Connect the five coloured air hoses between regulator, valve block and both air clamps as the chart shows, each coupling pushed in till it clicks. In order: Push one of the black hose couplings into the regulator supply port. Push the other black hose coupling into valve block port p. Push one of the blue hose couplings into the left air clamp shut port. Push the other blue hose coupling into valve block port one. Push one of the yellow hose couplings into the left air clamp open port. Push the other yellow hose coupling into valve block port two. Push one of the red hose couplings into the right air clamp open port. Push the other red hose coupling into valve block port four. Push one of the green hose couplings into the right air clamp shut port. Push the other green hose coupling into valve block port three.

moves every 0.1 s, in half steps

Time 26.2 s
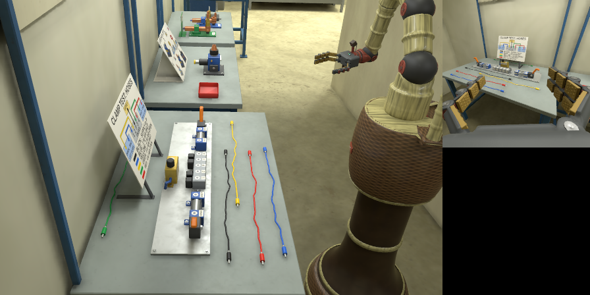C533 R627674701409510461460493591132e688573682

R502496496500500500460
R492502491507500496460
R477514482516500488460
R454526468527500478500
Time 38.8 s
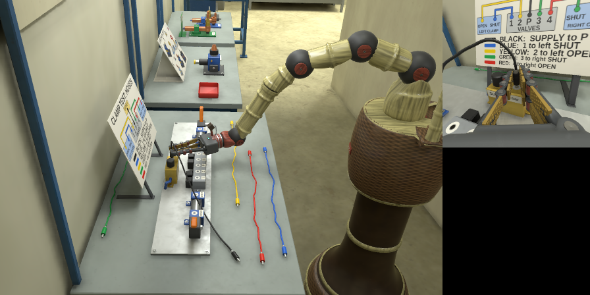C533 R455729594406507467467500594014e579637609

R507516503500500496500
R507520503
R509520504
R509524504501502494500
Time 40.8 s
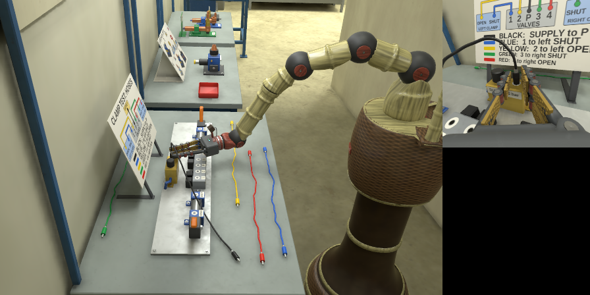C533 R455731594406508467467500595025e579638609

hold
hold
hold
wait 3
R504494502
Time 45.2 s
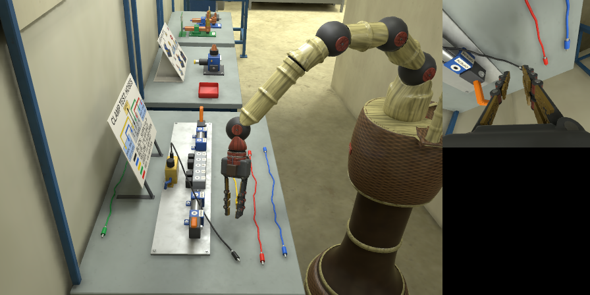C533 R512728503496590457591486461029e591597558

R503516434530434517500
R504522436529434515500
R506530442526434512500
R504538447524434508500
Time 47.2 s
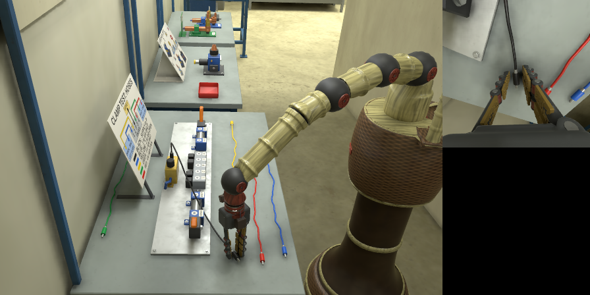C533 R512753481503600492589501546029e590634535

hold
R505498504
R505496504
hold
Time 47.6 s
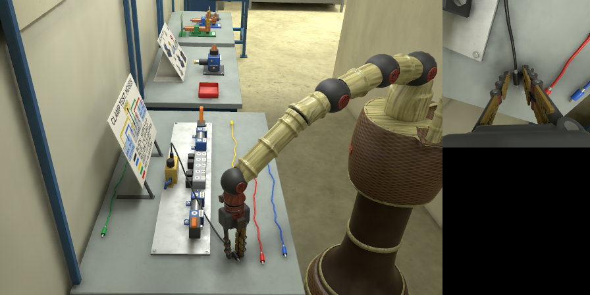C533 R512753481503600492589501546029e590634535

hold
R505498504
hold
R504498502500500500471
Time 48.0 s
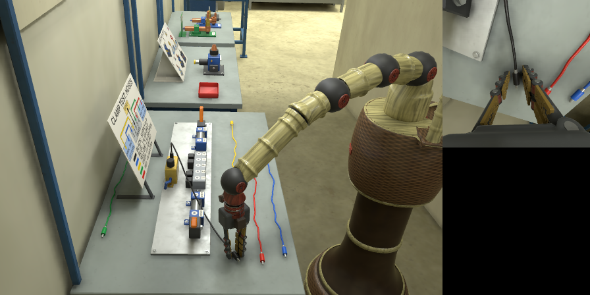C533 R512753481503600492589501546029e590633536

hold
hold
hold
hold
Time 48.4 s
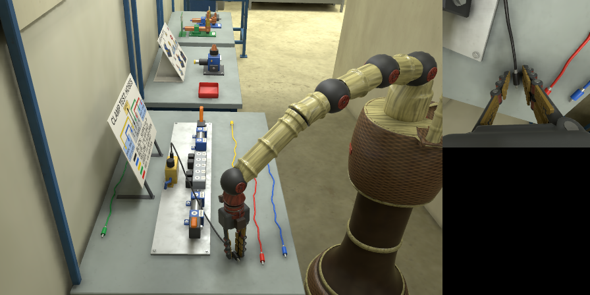C533 R512753481504600493589500546026e590634535

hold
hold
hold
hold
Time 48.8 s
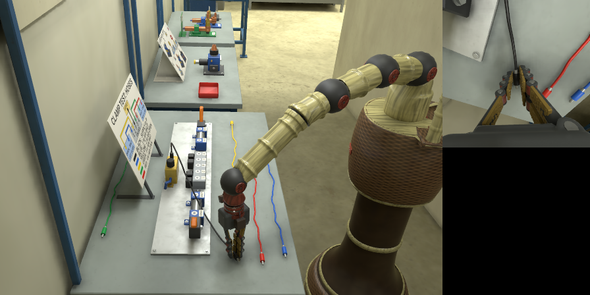C533 R512753481503600492589501546015e590634535

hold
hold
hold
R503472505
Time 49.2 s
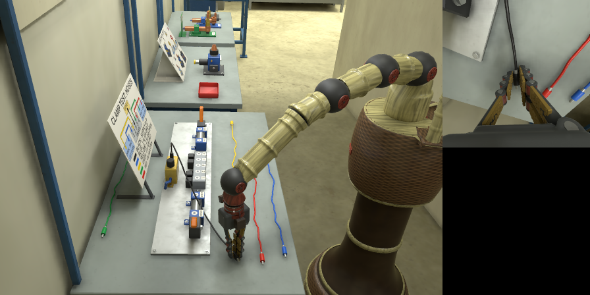C533 R512753481503600492589501546014e590634535

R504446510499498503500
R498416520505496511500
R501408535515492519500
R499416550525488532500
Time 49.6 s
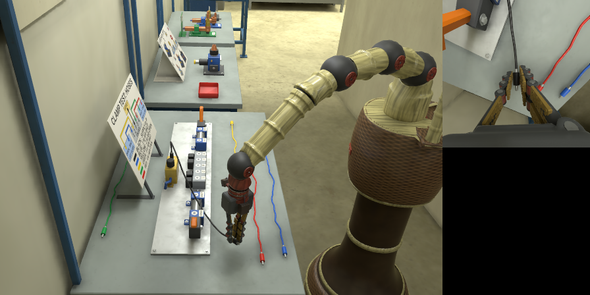C533 R511737486493600498586507550016e592615536

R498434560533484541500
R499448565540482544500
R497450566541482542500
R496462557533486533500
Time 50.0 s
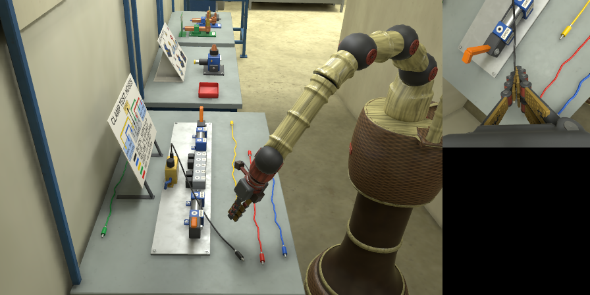C533 R511727499463591520575517564000e602598534

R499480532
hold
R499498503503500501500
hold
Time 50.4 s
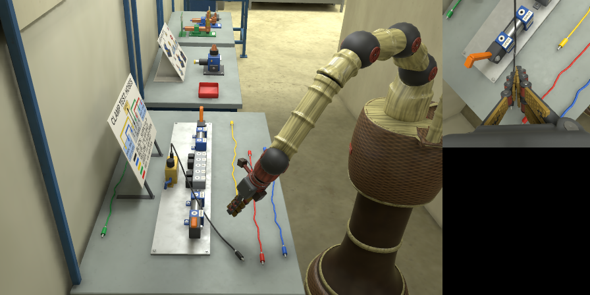C533 R510726501459588523574517566000e604596534

hold
R509492492489500498530
R513492480475500494500
R515494464463502490500
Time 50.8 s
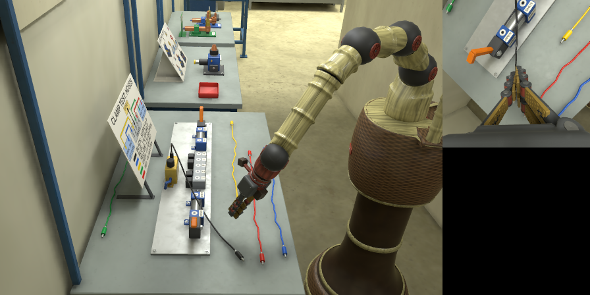C533 R512725498462591513574522563000e604593535

R518500453458504482500
R512514445465508468500
R508536445478510455500
R506558449486508452500
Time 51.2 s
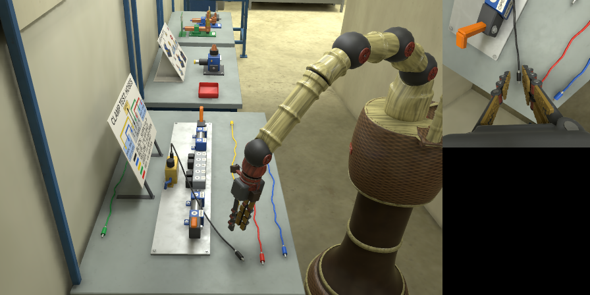C533 R514731487485599495583515554030e598598537

R507572460492504458500
R509566477496502472500
R510552494496502486500
R508524502
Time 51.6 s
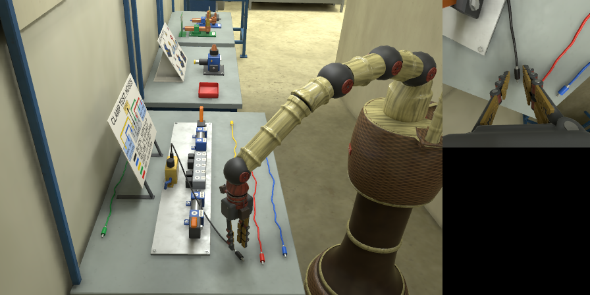C533 R514744482503600493585501552030e591621536

R508504505497500499500
Re502548499
R503498501
hold
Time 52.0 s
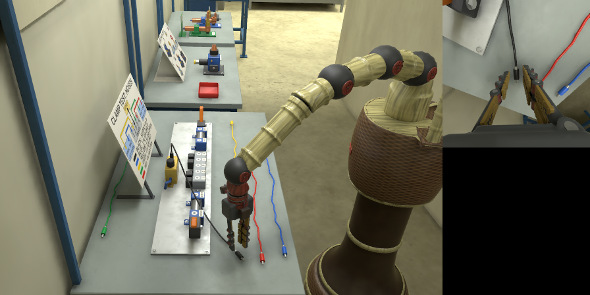C533 R515744482503600493585501552030e591622536

R503500501
R504510500
R506520498
R506526498
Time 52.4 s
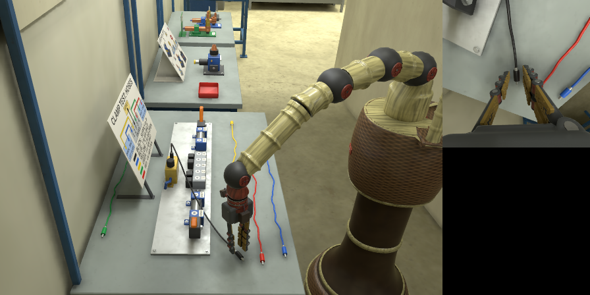C533 R515748482504600493585501552030e591625536

R505524497
R506522498
R504516500
R504508502
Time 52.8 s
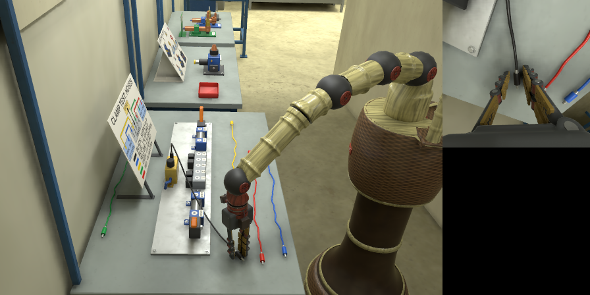C533 R515753481504600493585501552030e590630535

Re499546503
hold
hold
hold
hold
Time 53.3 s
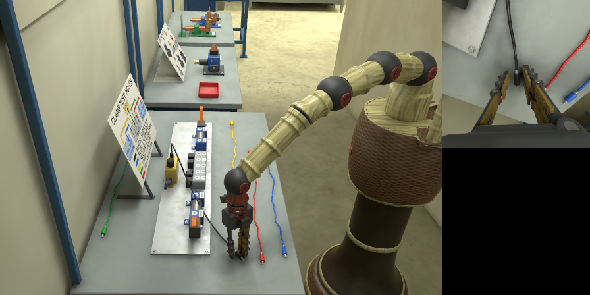C533 R515753481504600493585500552030e591632535

R504500502497500499470
hold
hold
hold
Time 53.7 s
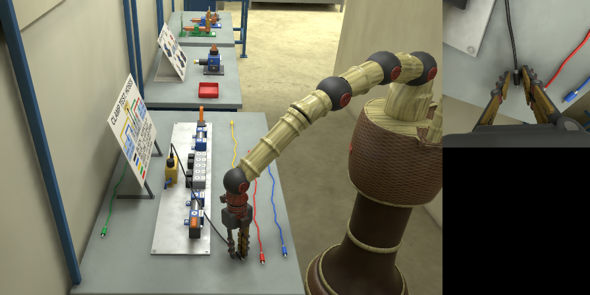C533 R515753481505600493585500552024e591632535

hold
hold
hold
hold
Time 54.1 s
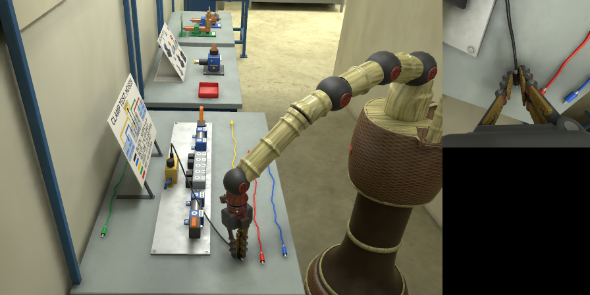C533 R515753481504600492585500552015e591632535

hold
hold
hold
hold
R503474505
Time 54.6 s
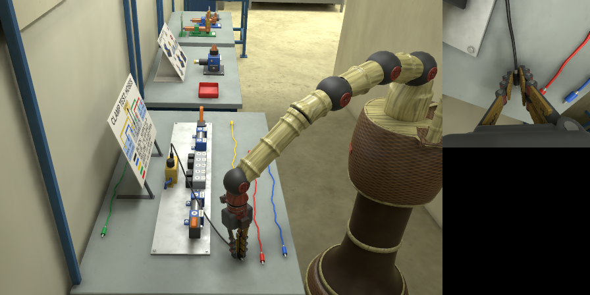C533 R515753481504600492585500552014e591632535

R501448509501498502500
R496416519506496510500
R499408536515494519500
R496416550523488533500
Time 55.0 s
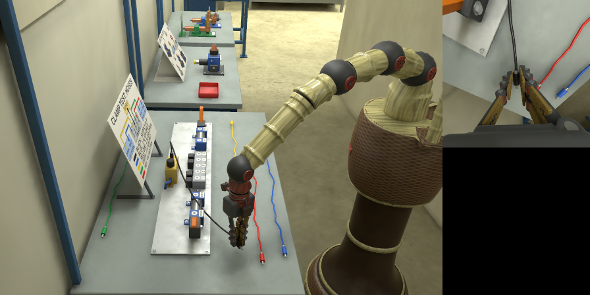C533 R514740485497600496584505555014e593615536

R492432562533484541500
R491446567538484545500
R489450569541484545500
R489454580541482542500
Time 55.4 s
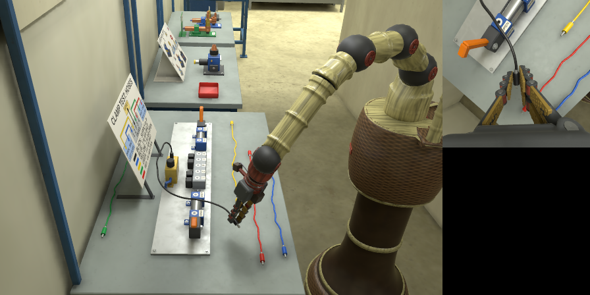C533 R512728498467593518574514566014e603598535

R491454591543482537500
R495460603541484526500
R496468609537486517500
R498482615529488505500
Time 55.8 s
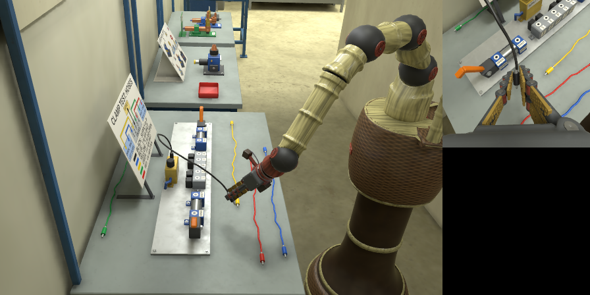C533 R511720518447577536562507578014e608592538

R498490615524488497500
R495494615519488497500
R490496615517488501500
R485496614515486509500
